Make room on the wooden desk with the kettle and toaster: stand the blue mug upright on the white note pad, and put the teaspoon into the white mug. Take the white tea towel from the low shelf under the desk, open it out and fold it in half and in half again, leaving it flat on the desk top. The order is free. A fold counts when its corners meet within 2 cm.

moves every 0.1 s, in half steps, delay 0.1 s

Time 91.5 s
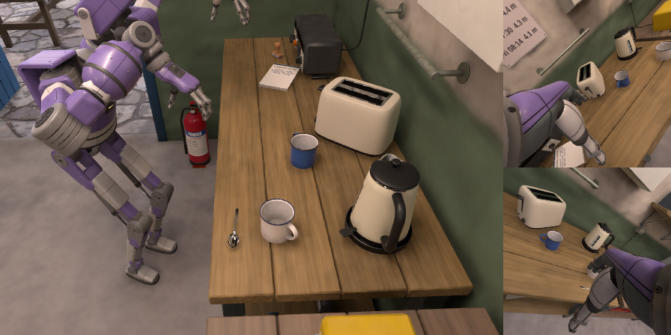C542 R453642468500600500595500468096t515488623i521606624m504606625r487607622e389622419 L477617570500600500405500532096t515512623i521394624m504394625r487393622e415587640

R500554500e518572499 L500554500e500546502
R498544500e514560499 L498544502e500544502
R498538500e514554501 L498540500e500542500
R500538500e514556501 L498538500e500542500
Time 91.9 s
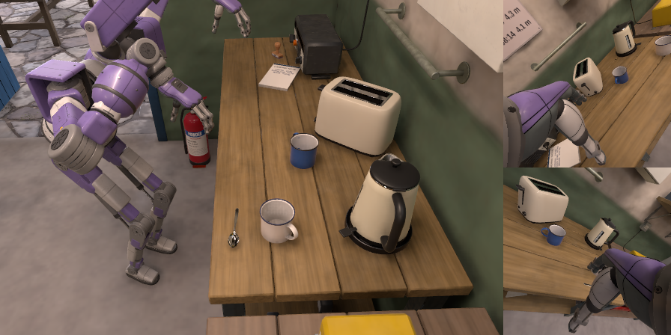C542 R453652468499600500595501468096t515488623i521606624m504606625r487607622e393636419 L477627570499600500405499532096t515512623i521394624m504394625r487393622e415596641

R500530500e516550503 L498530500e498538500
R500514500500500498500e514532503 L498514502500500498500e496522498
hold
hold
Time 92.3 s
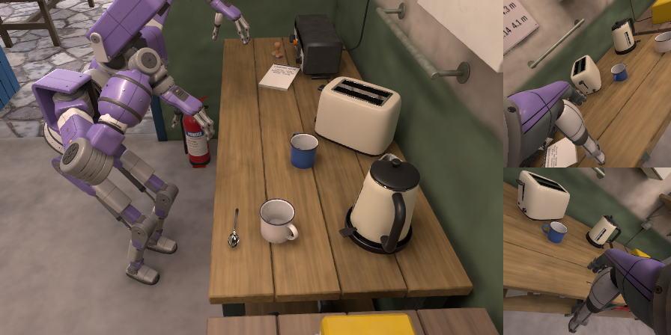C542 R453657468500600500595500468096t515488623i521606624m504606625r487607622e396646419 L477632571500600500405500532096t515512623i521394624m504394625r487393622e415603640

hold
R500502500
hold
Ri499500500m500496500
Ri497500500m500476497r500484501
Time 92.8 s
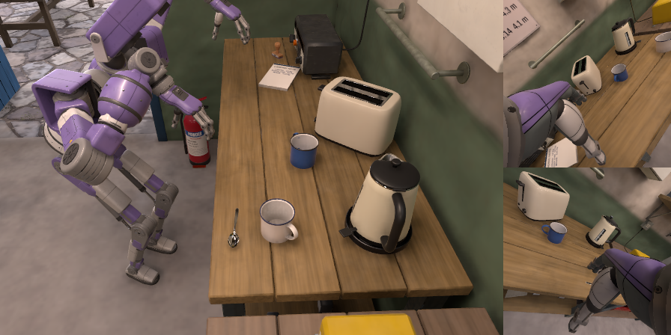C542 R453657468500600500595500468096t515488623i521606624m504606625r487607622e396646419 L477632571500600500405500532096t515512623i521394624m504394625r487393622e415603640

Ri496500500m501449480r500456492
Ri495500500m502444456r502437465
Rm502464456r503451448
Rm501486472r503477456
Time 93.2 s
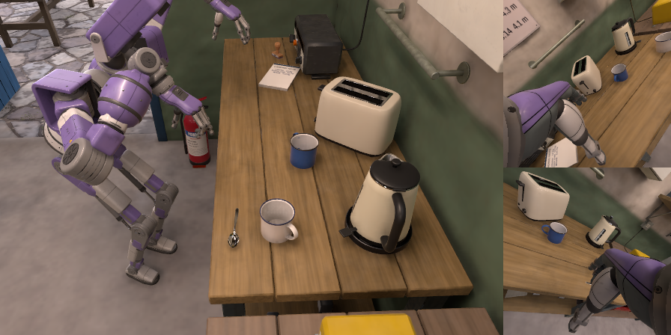C542 R453657468500600500595500468078t515488623i517605624m505557606r488563613e396646419 L477632571500600500405500532096t515512623i521394624m504394625r487393622e415603640

Rr501496478
Rm500499495r500499493
Rr500500496
Rr500501497
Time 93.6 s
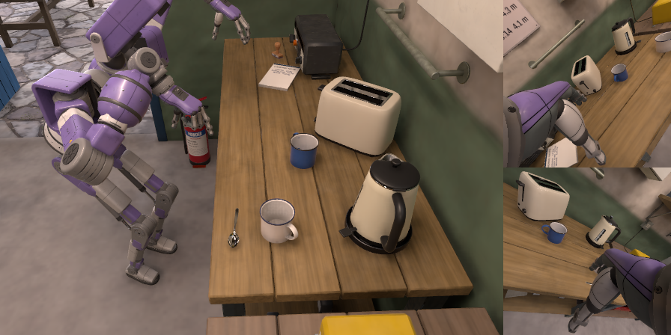C542 R453657468500600500595500468072t515488623i515605624m506543576r490539569e396646419 L477632571500600500405500532096t515512623i521394624m504394625r487393622e415603640

Rt500501500i500496501
R504506494t500506502i500488502
R509514487500498500500t500511502i500483498e485502493
R520528474500494500500t500514501i500486495e467500485
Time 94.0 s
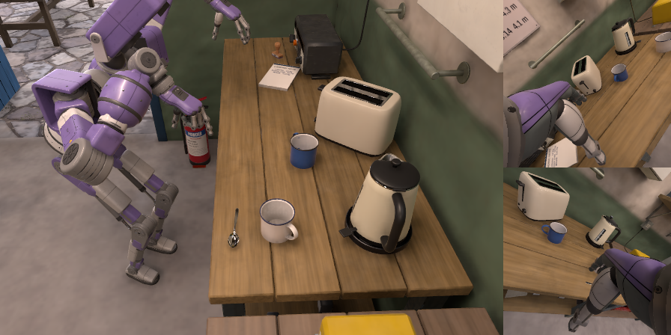C542 R453657468500600500595500468068t515489623i515601625m506544575r490540566e396646419 L477632571500600500405500532096t515512623i521394624m504394625r487393622e415603640

R529538462500492500500t500512499i500489488
R538548451500490500500t500509495i501489485
R540554447500488500500t500509489i501489488
R543556445500488500500t500511484i501490494
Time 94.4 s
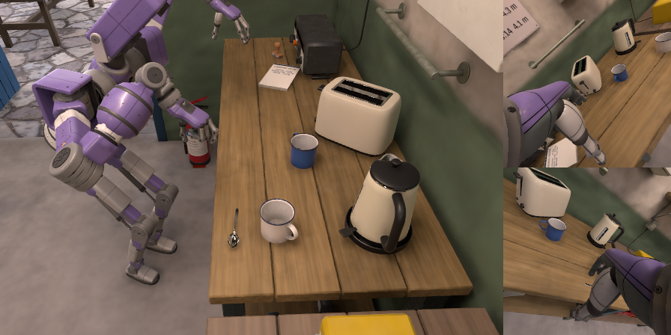C542 R459664461500600500596500473043t515505624i516581614m506544575r490540566e389649416 L477632571500600500405500532096t515512623i521394624m504394625r487393622e415603640

R542554447500490500500t500509486i501491498
R540554447498490498500t501510492i501495500
R540556447498488498500t501510497i501495500
R543556445500488500500t501510499
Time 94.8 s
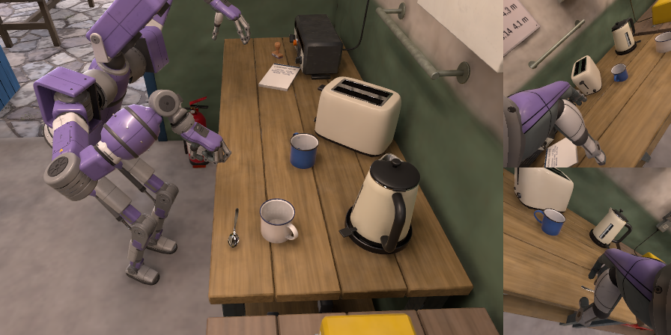C542 R467676450499600500598501481025t516517607i517570608m506544575r490540566e385655415 L477632571500600500405500532096t515512623i521394624m504394625r487393622e415603640

R543554445500490500500t500501499i500496499m500500499r500500499
R542554447500490498500t500495500i500499500r500499500
R543556445500490498500t500499500r500499500
R538556451500490498500t501503500r500500501
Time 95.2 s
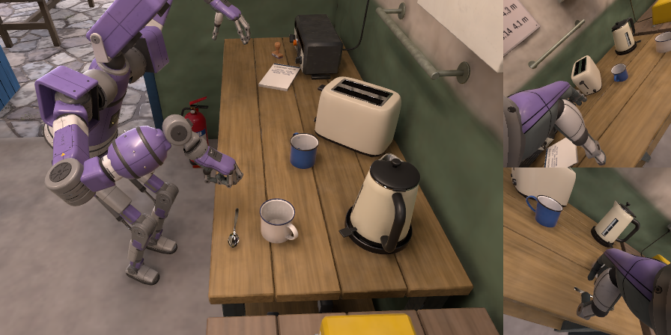C542 R477689437499600500600501490019t517521607i517566608m506543574r490540566e385660416 L477632571500600500405500532096t515512623i521394624m504394625r487393622e415603640

R534556457498490500500
R524554470t500502499i500498499r500501500
R516554481500496500500t500507498i501493497m500500498r500500498
R507542493t500501500i500499500m500500501r500500499
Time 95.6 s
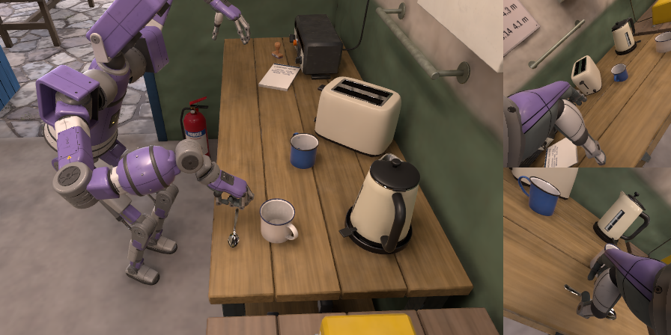C542 R483700429499600500600501496014t517525606i518566607m506543574r490540566e387664417 L477632571500600500405500532096t515512623i521394624m504394625r487393622e415603640

R502530498i499502501m500500501
R500516500t500498501r500500501
Ri500502500
hold
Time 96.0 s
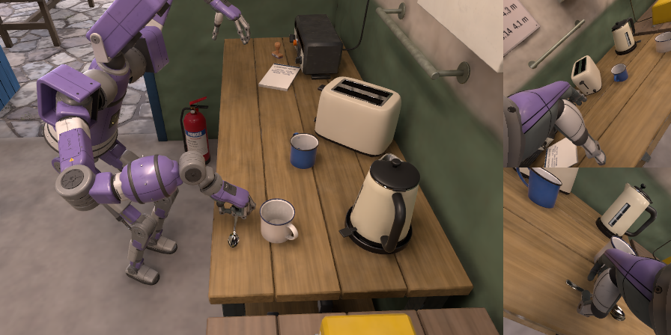C542 R484706428499600500600501497013t517527606i517566608m506543574r490540566e386666417 L477632571500600500405500532096t515512623i521394624m504394625r487393622e415603640

hold
R500506502
R502514504500500498500
R502518506
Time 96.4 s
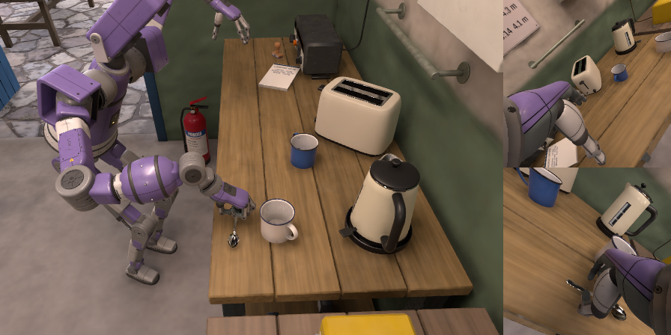C542 R484707428500600500600500496013t517527606i518567607m506543574r490540566e386667417 L477632571500600500405500532096t515512623i521394624m504394625r487393622e415603640

R502516506
R500510504
hold
hold
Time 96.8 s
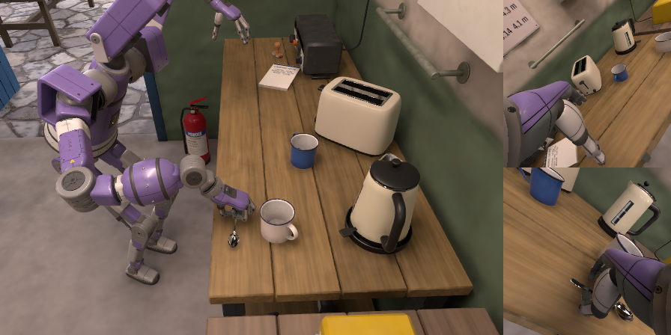C542 R484710429500600500600500497013t517527606i518567607m506543574r490540566e386667418 L477632571500600500405500532096t515512623i521394624m504394625r487393622e415603640

hold
R500502500
R500508500500502500500
R500510500
R502512500
R502510500
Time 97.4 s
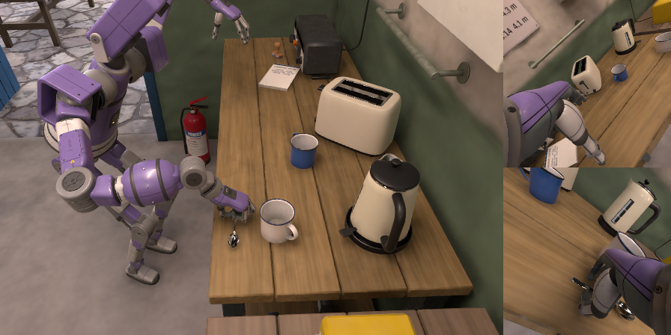C542 R484711429500600500600500496013t517527606i518567607m506543574r490540566e386668418 L477632571500600500405500532096t515512623i521394624m504394625r487393622e415603640

R500512500
R500500500
Rt500500501i499500501
Ri499500501
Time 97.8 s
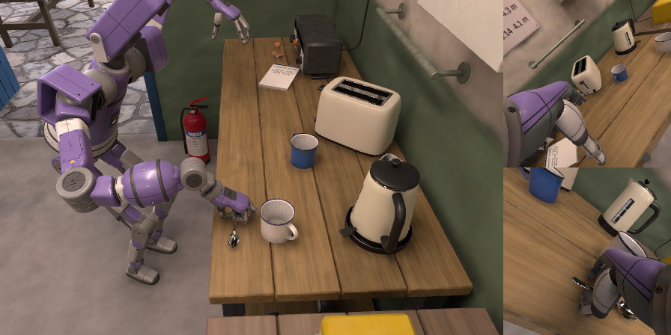C542 R484711429500600500600500496013t517527606i518567607m506543574r490540566e386668418 L477632571500600500405500532096t515512623i521394624m504394625r487393622e415603640

hold
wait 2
Rt500505500i500495501
R500504500i501495500
hold
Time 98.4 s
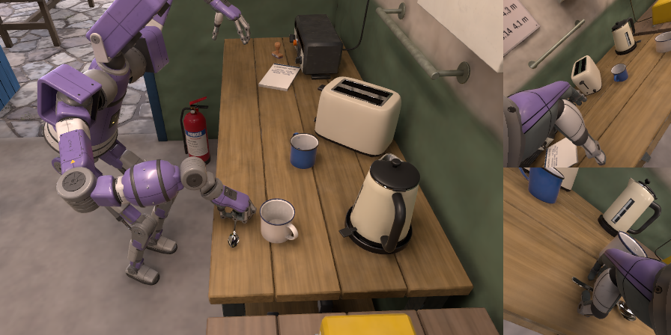C542 R484711429500600500600500496010t517529607i517565608m506543574r490540566e386668418 L477632571500600500405500532096t515512623i521394624m504394625r487393622e415603640

Rt501503500i501495500
Ri500495500
hold
R500506500t500502500i500495500
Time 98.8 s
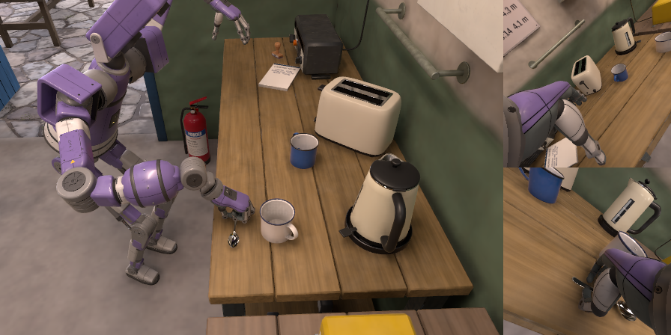C542 R484711429501600500600499496003t518533607i518559608m506543574r490540566e386668418 L477632571500600500405500532096t515512623i521394624m504394625r487393622e415603640

Rt500503500
Rt500503500i501495501
Rt500503500i501496500
R498506500t500500499i500499499
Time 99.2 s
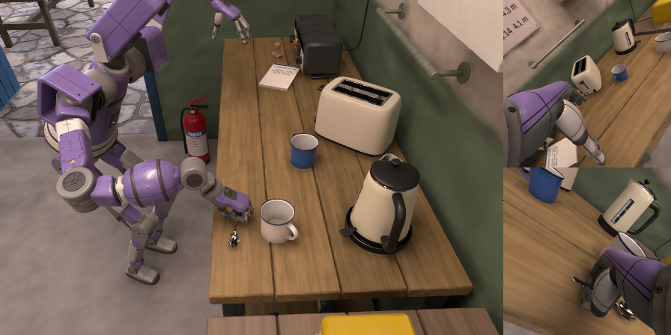C542 R484711429501600500600499496000t518535607i519555608m506543574r490540566e386668418 L477632571500600500405500532096t515512623i521394624m504394625r487393622e415603640

Rt500502498i500498498m500500498r500500498
Rm500500497r500500497
Rt500504498i500496499m500500497
Rm500500497r500500497
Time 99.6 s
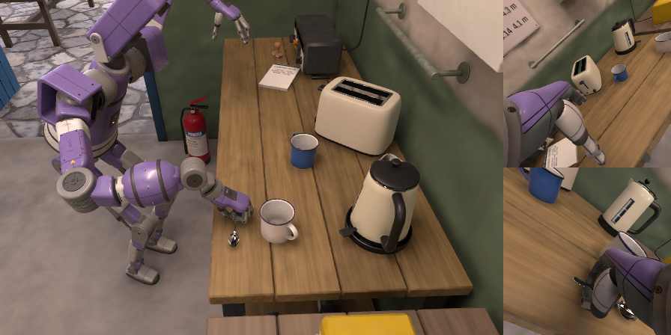C542 R484711429501600500600499496000t518535606i519555607m506543572r490540564e386668418 L477632571500600500405500532096t515512623i521394624m504394625r487393622e415603640

Rm500500497r500500497
Rm500500497
R498504500m500500497r500501498 L500504498
R498502500 L500510496498504498500
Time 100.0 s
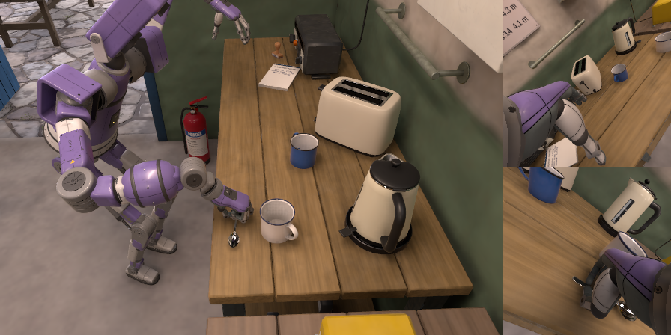C542 R484711429501600500600499496000t517536605i519555607m506544568r490540561e386668418 L477632570500600500405500532096t515512623i521394624m504394625r487393622e415603640

R498500500 L501520492496508494500
R500496500 L501534490493510489500
R500488500 L503548484491514487500
R500480500 L504562480489520483500
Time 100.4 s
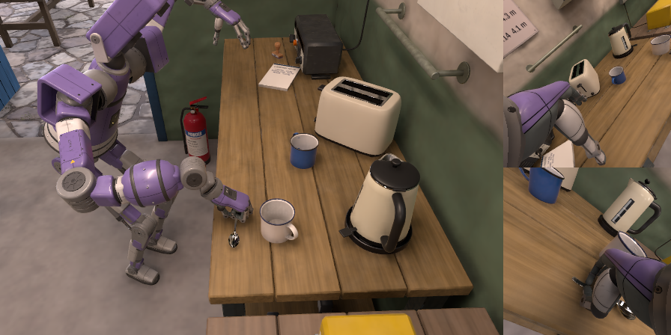C542 R484710429500600500600500496000t517536605i519554608m506544567r490541560e386668418 L477639568507600495408508538096t515512623i521394624m504394625r487393622e416610644

R500470500 L502570476487522481500
R500462500t501503500i501496498r500501499 L502572476485524481500
R500454500 L502574474485524481500
R500448500 L502574474488524479500
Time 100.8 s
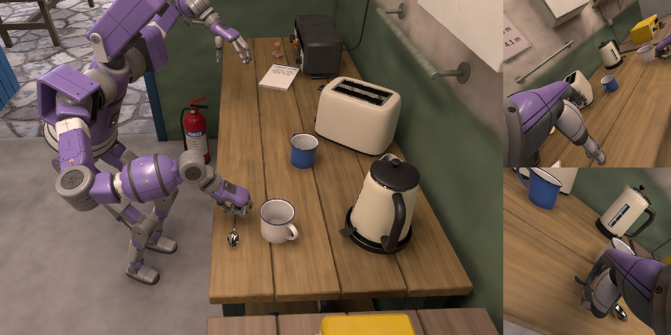C542 R484704429500600500600500496000t517536606i519554608m506544567r490542559e386666417 L478651563517597485416522550096t515512623i521394624m504394625r487393622e419623650

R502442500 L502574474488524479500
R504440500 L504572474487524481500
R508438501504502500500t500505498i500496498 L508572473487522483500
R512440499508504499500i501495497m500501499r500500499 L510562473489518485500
